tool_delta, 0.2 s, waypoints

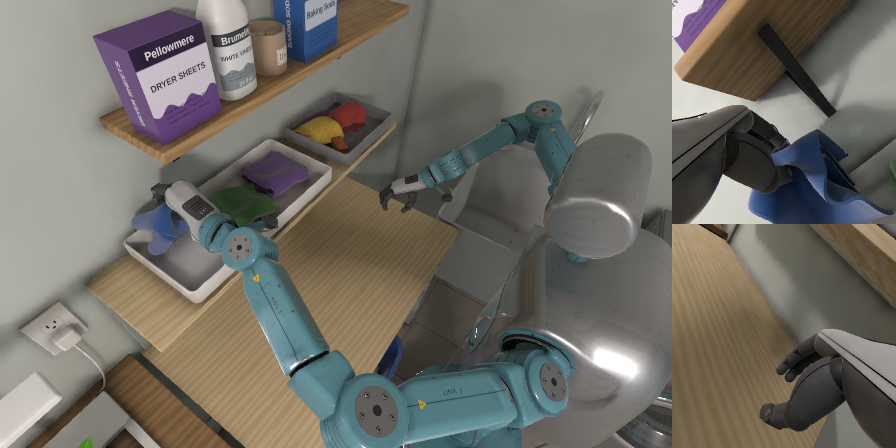R 209 823 802, -15 99 2, -98 -15 11, 42, tips 15 18 124, 21 75 125, 4 76 125. L -289 495 473, -64 63 43, 52 77 -36, 5, tips 11 -40 122, 21 -59 125, 4 -62 126. Base. Camera 1787, 2 75 66, 100 -3 0

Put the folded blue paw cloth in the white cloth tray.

R500500500500500500501t500500500i500500500m500500500 L501516502489500500495t507480492i499514495m500512495
